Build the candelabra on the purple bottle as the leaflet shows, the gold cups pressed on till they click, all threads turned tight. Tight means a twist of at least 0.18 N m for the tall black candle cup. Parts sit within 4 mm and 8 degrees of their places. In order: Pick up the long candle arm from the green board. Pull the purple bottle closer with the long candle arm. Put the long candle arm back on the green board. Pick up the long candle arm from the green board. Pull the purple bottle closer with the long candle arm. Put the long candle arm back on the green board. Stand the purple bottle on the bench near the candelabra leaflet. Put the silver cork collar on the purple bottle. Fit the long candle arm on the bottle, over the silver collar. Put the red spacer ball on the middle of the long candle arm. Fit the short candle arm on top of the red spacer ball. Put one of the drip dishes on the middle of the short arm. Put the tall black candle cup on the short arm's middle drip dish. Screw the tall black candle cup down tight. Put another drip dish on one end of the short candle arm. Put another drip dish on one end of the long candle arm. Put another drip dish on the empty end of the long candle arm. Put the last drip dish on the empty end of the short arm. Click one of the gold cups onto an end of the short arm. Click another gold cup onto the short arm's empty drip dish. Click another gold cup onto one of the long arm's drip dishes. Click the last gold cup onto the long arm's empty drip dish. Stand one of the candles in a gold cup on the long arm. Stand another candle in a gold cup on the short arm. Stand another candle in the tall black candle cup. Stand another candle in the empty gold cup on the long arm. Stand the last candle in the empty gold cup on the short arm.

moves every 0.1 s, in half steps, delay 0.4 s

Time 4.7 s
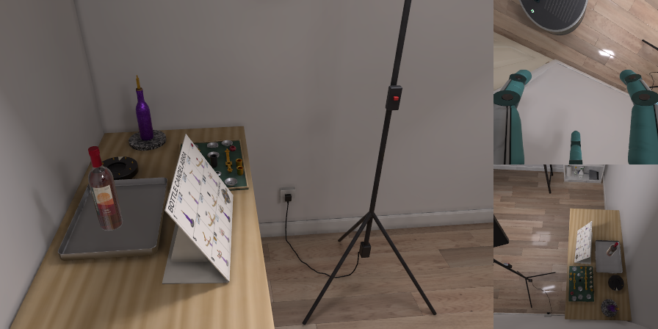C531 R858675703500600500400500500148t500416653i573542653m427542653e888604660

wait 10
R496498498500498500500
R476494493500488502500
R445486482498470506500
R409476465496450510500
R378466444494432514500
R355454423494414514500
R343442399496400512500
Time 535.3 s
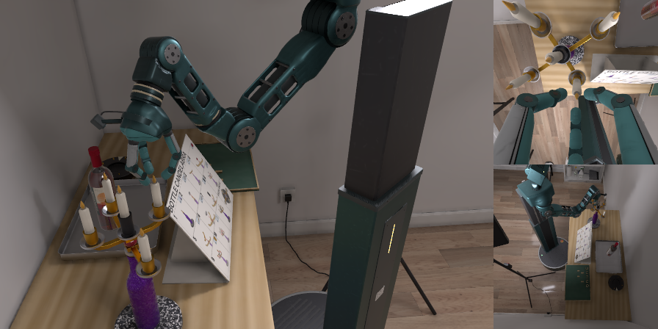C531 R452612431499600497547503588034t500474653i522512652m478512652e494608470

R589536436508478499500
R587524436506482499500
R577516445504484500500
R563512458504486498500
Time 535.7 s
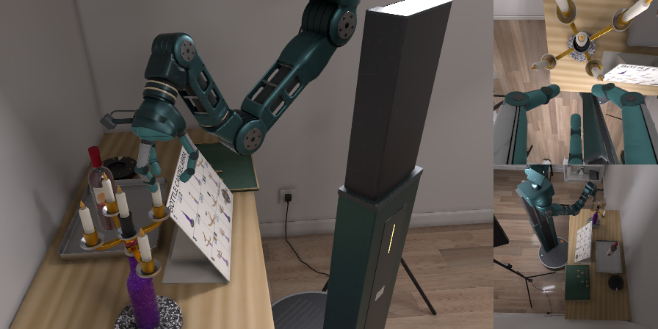C531 R462611421499600494540506592060t500462653i533519652m467519652e499609464

R543508470502490500500
R528506481500494500500
R513504491
hold
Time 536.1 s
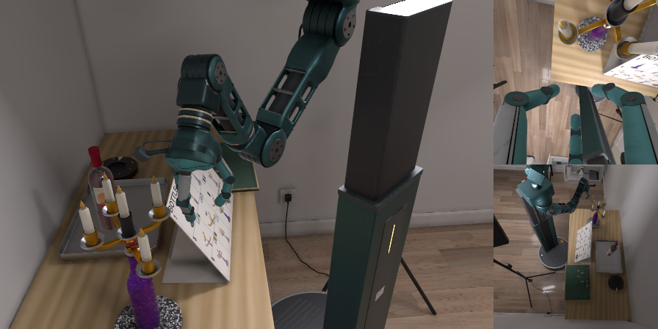C531 R479617408500600500526501596060t500462653i533519652m467519652e510612456

hold
hold
hold
hold
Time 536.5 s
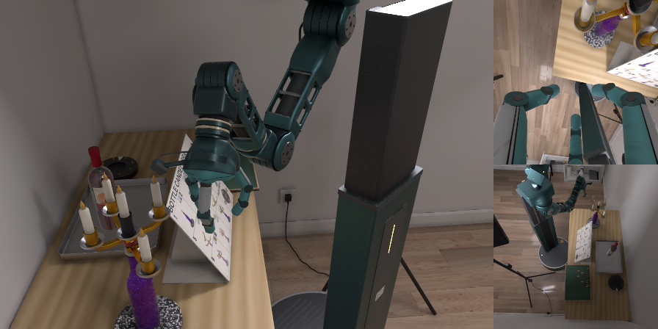C531 R486618403500600500521500598060t500462653i533519652m467519652e514612454

hold
hold
hold
hold
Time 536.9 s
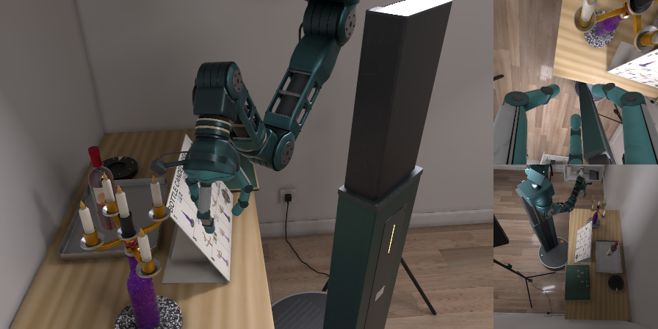C531 R486618403500600500522500598060t500462653i533519652m467519652e514612454

hold
hold
hold
hold
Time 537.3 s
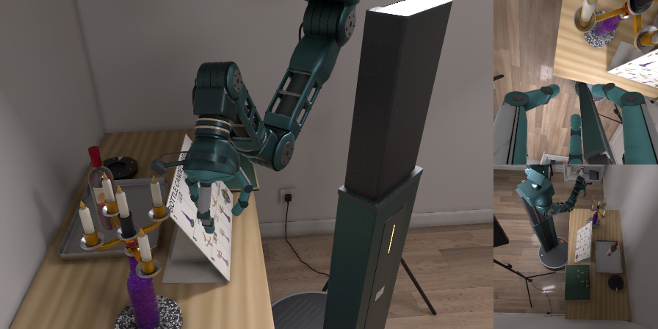C531 R486618403500600500522500598060t500462653i533519652m467519652e514612454

done
